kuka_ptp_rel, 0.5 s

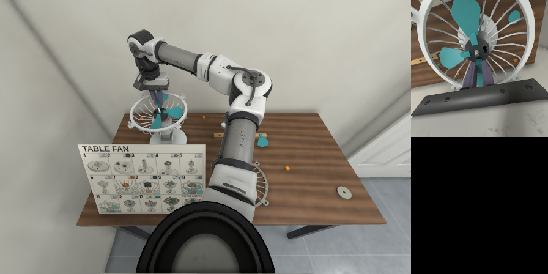R joints 23 99 -87 85 -82 94 -117, 780 194 259, 1 0 -100, 2 100 0, 13. Torso joints 671. Base. Head 0 52. Camera 246 0 696, 62 0 -78, 0 -100 0

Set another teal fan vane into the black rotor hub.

PTP_REL {A1 0.34, A2 -0.68, A3 -0.94, A4 1.23, A5 -1.42, A6 -1.35, A7 1.19}
GRIP(0.0)
